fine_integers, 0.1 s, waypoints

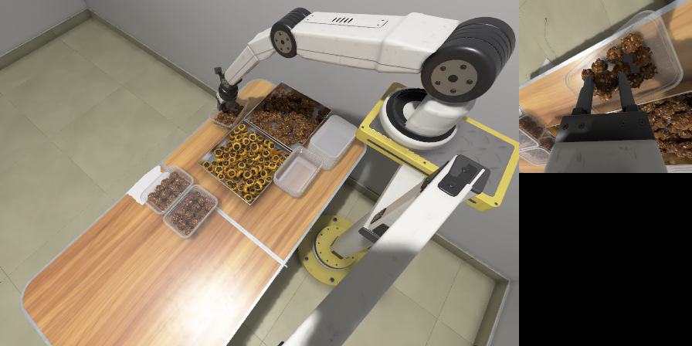R 695 -25 70, 32 -1 -95, -31 -95 -9, 36. Camera 149 431 875, 28 -35 -90, -78 -63 0
69476,-2499,6996,-30154,5065,-5052,3558

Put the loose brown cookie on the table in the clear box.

69419,-3032,5314,-30186,5295,-5056,3229
